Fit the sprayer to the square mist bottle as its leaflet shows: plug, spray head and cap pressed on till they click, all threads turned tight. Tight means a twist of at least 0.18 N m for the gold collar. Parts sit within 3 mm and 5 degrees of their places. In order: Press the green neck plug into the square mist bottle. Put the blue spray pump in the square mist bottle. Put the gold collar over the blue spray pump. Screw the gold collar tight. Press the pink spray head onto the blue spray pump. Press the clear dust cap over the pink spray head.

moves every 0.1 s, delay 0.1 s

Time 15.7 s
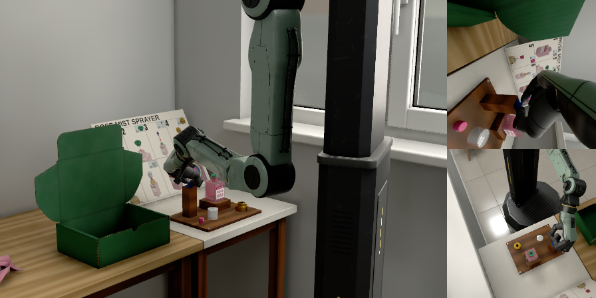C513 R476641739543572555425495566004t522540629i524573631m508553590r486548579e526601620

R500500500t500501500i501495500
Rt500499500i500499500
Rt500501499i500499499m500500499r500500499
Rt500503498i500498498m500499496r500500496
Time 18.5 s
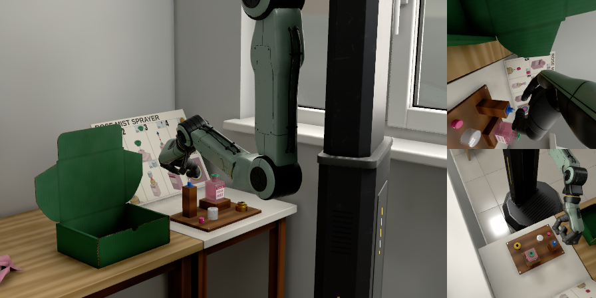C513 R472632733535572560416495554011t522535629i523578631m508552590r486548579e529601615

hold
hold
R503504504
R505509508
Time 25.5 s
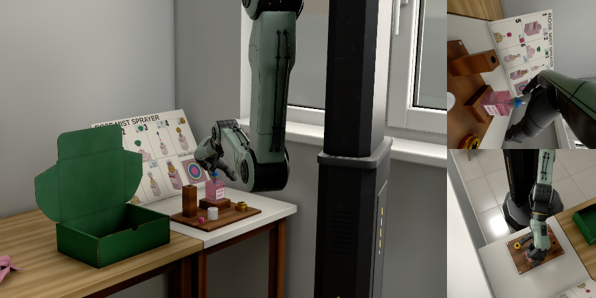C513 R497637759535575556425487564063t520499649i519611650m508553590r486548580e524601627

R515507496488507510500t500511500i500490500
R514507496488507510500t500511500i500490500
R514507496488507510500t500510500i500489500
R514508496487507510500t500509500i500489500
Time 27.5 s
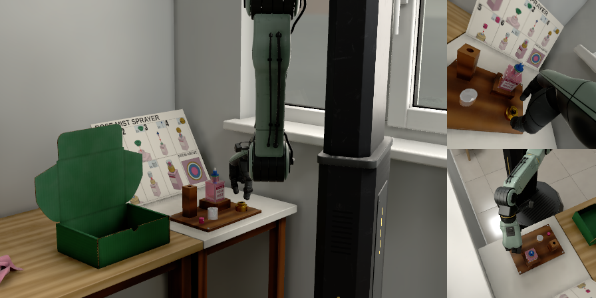C513 R514652752500600500453500588028t520523649i520589650m508553590r486548580e527599642

R500520500
R500517500
R500509500t500502500i500498500
R500505500t500505500i500495500
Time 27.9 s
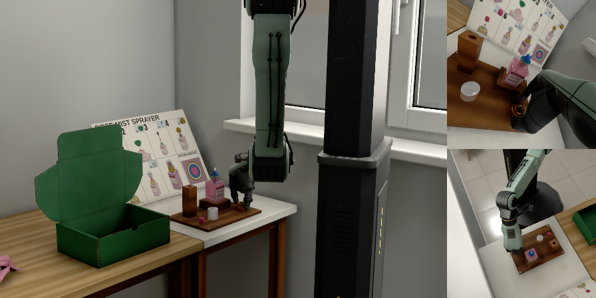C513 R514660752500600500453500588028t520523649i520589650m508553590r486548580e527599641

Rt500505500
Rt500505500i500495500
Rt500505500i500495500
Rt500505500i501495500
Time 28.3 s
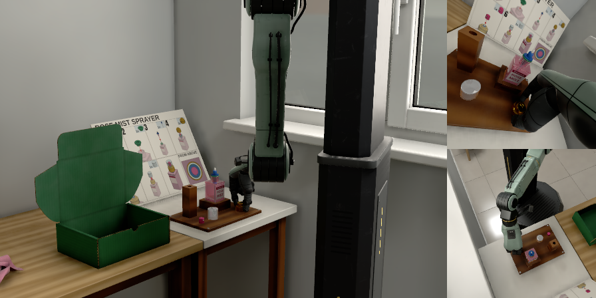C513 R514661752500600501453499588021t520528649i520584650m507553590r486548580e527599641

Rt500505500i501494500
Rt500503499i500497499
Rt500507498i500493498m500500497r500500498
Rt501510497i501490497m501500496r500500496
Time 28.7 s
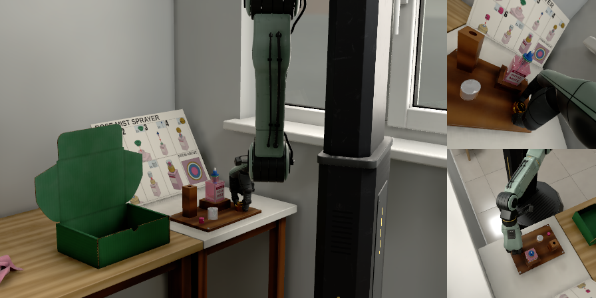C513 R514661752500600501453499588018t520531649i521582651m507553590r486548580e527599641

hold
R500499500t501511498i502490498m500500496r500500496
R499493500i501490498m500500496r500500497
R499485500m500500496r500500497
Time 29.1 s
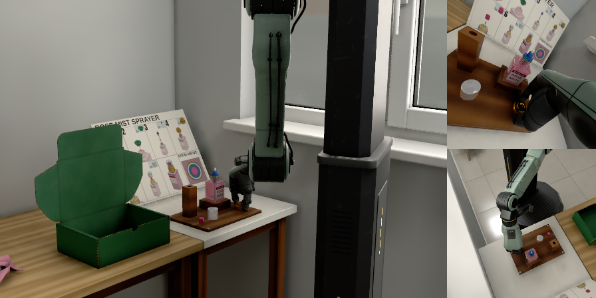C513 R514661752500600501453499588016t520531649i521581650m508553585r486548575e527599641

R496471501500498500500m500500496r500501497
R492458502500496500500
R485452504500491500500m500500496r500501497
R479452506499486500500
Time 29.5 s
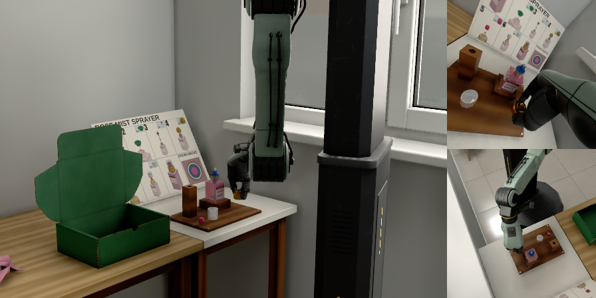C513 R512649752500600501451499587016t520532649i520581650m508553580r486549572e527599642

R474457508499484500500m500500497r500501497
R470463509500484500500
R472473509500487501500m500501498r500501498
R476482507499491501500
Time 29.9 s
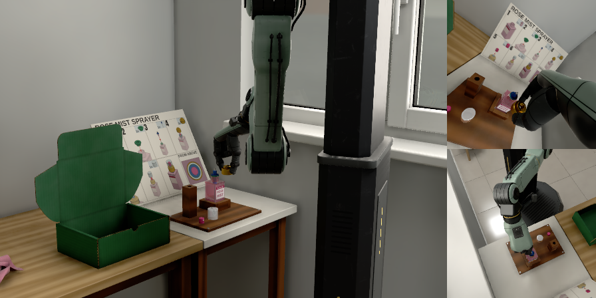C513 R502630755500600502433499574016t520532649i520581650m508553577r486550568e526596652

R483491505499494501500
R489496503
R495499501500499500500
R498500501
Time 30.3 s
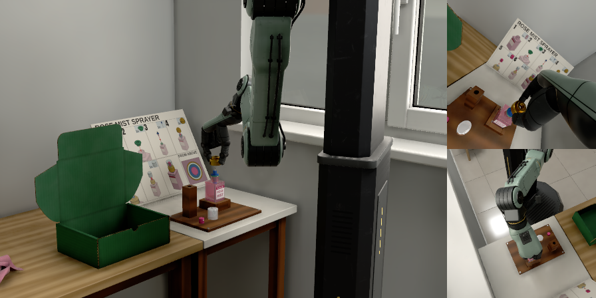C513 R494625758499600501426499567017t520532649i520581650m508554576r486551567e524594659

hold
hold
hold
R501505500t501514496i502485496r500501500
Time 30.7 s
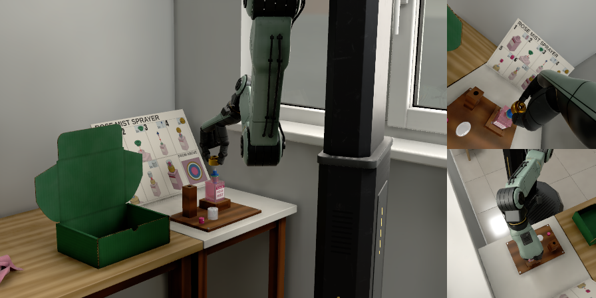C513 R493625758500600501426499567017t520532649i520581650m508554575r486551567e524594659

R501510500t501515496
R500516500i503484496
R500520500
R500517500499500500500
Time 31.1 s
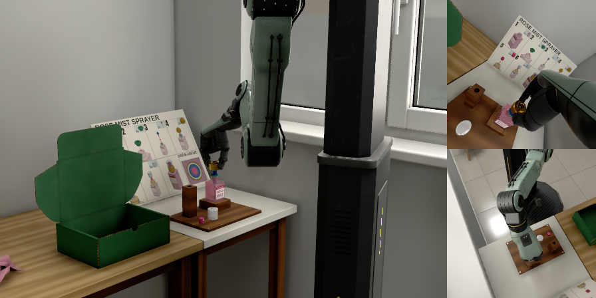C513 R493631758500600501426499567016t520532648i520581650m508554575r486552567e524594658

R500510500500497500500
R500504500500484500500
R501502500500470500500
R501502501500463500500
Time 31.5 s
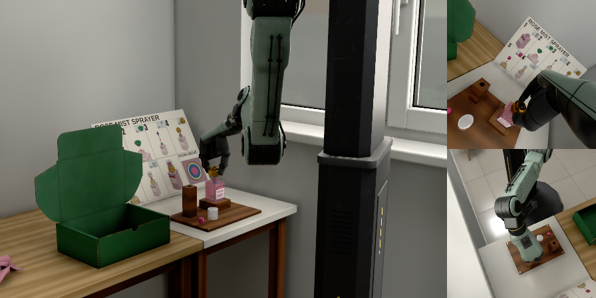C513 R493634758500600500416500554016t520532648i521581650m508554575r486552567e524593660

R500501501500460500500
R500500501500457500500
R500499500500457500500
R500498500500459500500
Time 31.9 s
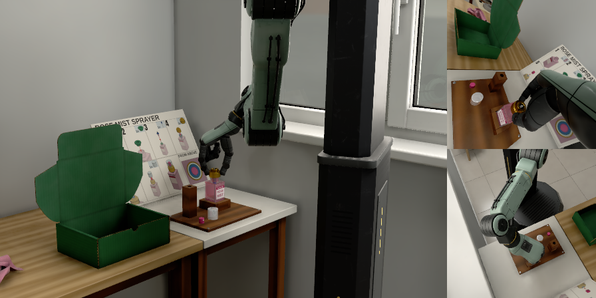C513 R494635758500600501400500495016t520532648i521581650m508554575r486552567e525585676

R499499500499462500500
R499501500499475500500
R500502500499490500500
R500502499500498499500
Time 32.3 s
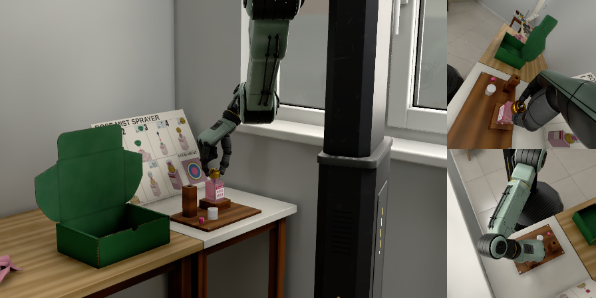C513 R493636758499600500413499452016t520532648i521581650m508554575r486552567e522572691

R500501499
hold
hold
R500500500500508500500
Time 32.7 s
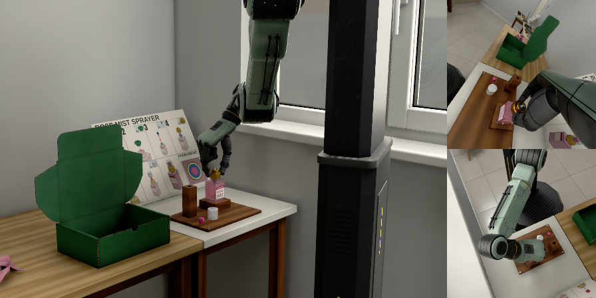C513 R493636758500600500413500451016t520532648i521581650m508554575r486552567e522572692

R501500499500517500500t501513497i501486497
R502500499500528500500t502512497i501487497
R501500499500538500500t502511498i501488497
R501500499500542500500
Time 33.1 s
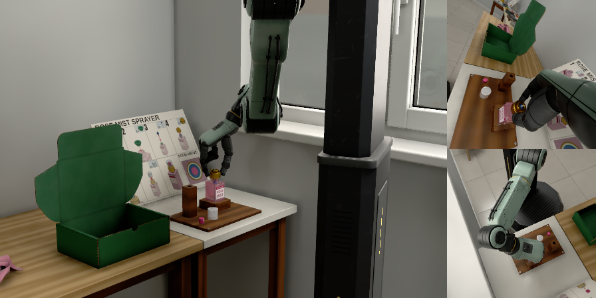C513 R494636758500600500402500481016t520532648i520581650m508554575r486552567e524578685

R501500500500543500500
R501501500501542500500
R500501499501540500500i501489498
R500500499501539500500t501511498
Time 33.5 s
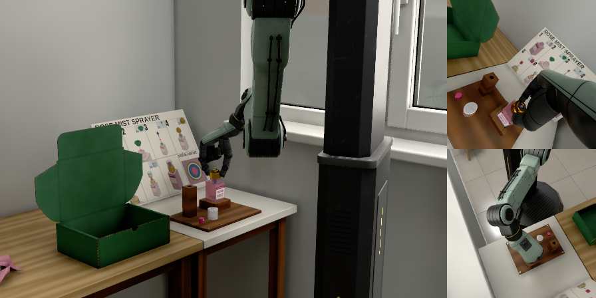C513 R494636758500600500410500543017t520531649i520581650m508554575r486552567e525590667

R500500499501536500500
R501500500501534500500
R501501500501533500500
R500501499500532500500
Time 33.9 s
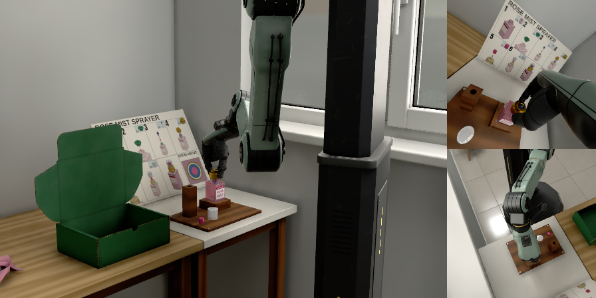C513 R494636758500600500445500583017t520532649i520581650m508554575r486552567e523596653

R500501499500531500500
R500501500500531499500
R500500499500531499500
R500500499500531499500
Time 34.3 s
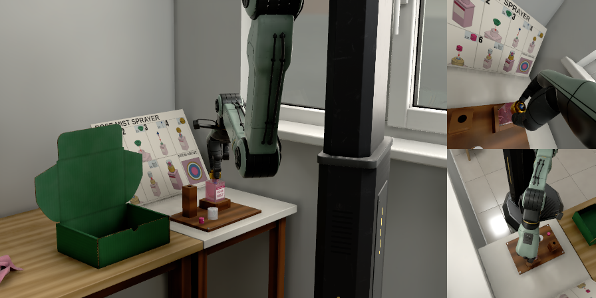C513 R494636758499600500489500599017t520532649i520581650m508554575r486552567e520598646

R500501500500531499500
R500501500500532500500
R500501500500533500500
R499501500500534499500
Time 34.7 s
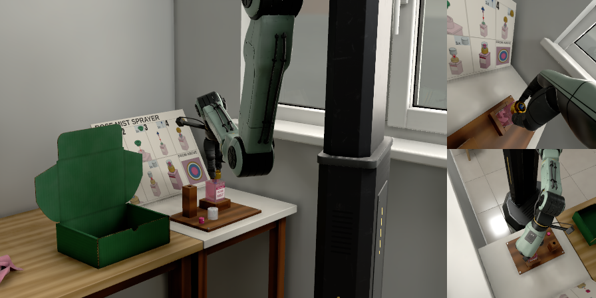C513 R494636757499600501537500593017t520531649i520581650m508554575r486552567e516597647

R499501500499536499500
R499501500499539500500
R499501500499541500500
R499501500499541500500
